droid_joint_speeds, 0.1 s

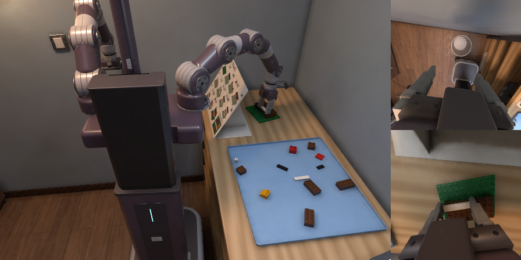R joints 52 64 18 59 3 46 -163, 359 -563 55, -4 11 -99, 95 32 0, 63. L joints 5 31 19 93 0 37 -5, 477 226 197, 0 0 -100, 0 -100 0, 94. Torso joints 802. Base. Camera -866 -194 886, 79 0 -62, -3 -100 -4

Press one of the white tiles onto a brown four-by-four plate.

[-0.01, 0.07, 0.01, -0.04, 0.00, -0.04, 0.01, 0.44, 0.00, 0.00, 0.00, 0.00, 0.00, 0.00, -0.01, 0.00, 0.000, 0.000, 0.000, 0.00]
